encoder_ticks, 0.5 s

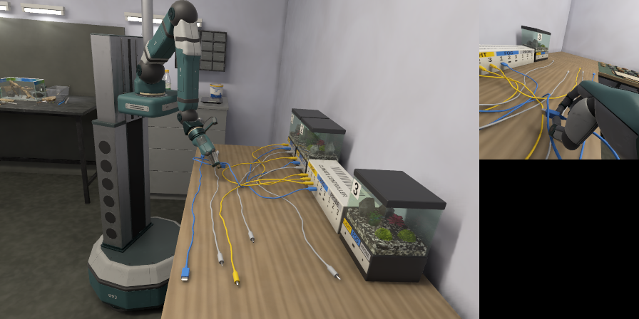R joints 32 44 135 -51 40, 481 -227 47, 49 15 -86, 44 -89 10, 0, tips 17 34 108, 19 52 110, 6 45 62. Torso joints 659. Base. Camera 833 -1240 491, -25 90 -35, 95 29 8
2416,2550,3588,1468,2505,0,17,34,108,19,52,110,6,45,62,659,0,0,2048

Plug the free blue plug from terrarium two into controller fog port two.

2424,2452,3579,1600,2102,0,21,58,89,26,26,85,6,44,63,659,0,0,2048
